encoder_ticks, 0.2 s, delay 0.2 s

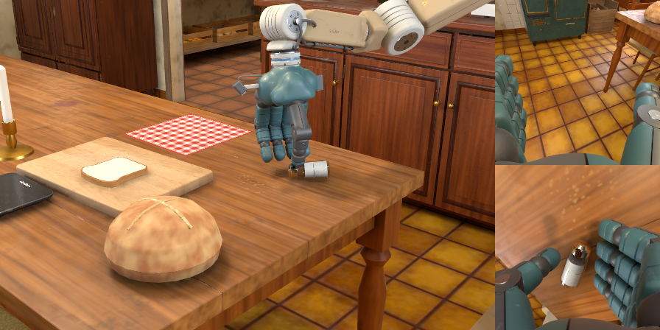R joints 40 44 57 -132 99 -67, 604 -494 822, 7 17 -98, -52 -84 -18, 49, tips 0 -38 180, 43 37 183, 14 37 183, -14 37 183, -43 37 183. L joints 2 24 103 59 -34 59, 618 257 850, 86 -41 -29, -41 -91 7, 156, tips 0 97 180, 43 -93 183, 14 -93 183, -14 -93 183, -43 -93 183. Torso joints 472. Camera 1568 256 1280, -69 -62 -37, -67 74 0
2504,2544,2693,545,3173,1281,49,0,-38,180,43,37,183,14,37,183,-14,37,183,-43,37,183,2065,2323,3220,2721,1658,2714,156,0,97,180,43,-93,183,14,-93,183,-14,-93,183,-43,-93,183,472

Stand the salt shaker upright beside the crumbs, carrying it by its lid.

2564,2475,2614,365,3203,1273,50,0,-39,180,43,35,183,14,35,183,-14,35,183,-43,35,183,2064,2323,3223,2721,1657,2715,156,0,97,180,43,-93,183,14,-93,183,-14,-93,183,-43,-93,183,472
